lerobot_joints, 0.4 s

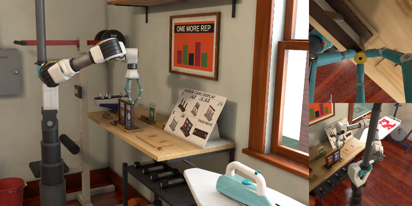R joints 120 38 -108 118 111 -81 137, 498 -104 188, 0 0 -100, 46 -89 0, 19, tips 0 -16 199, 14 8 199, -14 8 199. Torso joints 436. Base. Camera -13 -2207 590, 29 94 -19, 96 -30 1
{"j1.pos": 120.0, "j2.pos": 37.7, "j3.pos": -107.8, "j4.pos": 117.7, "j5.pos": 110.9, "j6.pos": -81.0, "j7.pos": 137.0, "grip.pos": 11, "thumb_x.pos": 0.0, "thumb_y.pos": -16.1, "thumb_z.pos": 198.8, "index_x.pos": 13.8, "index_y.pos": 7.6, "index_z.pos": 198.5, "middle_x.pos": -13.6, "middle_y.pos": 7.6, "middle_z.pos": 198.5, "t1.pos": 435.8, "forward.pos": 0.0, "left.pos": 0.0, "turn_left.pos": 0.0}

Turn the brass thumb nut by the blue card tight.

{"j1.pos": 122.0, "j2.pos": 37.2, "j3.pos": -110.1, "j4.pos": 117.7, "j5.pos": 112.0, "j6.pos": -79.3, "j7.pos": 159.7, "grip.pos": 12, "thumb_x.pos": 0.0, "thumb_y.pos": -17.3, "thumb_z.pos": 198.7, "index_x.pos": 14.8, "index_y.pos": 8.2, "index_z.pos": 198.6, "middle_x.pos": -14.9, "middle_y.pos": 8.2, "middle_z.pos": 198.6, "t1.pos": 435.3, "forward.pos": 0.0, "left.pos": 0.0, "turn_left.pos": 0.0}
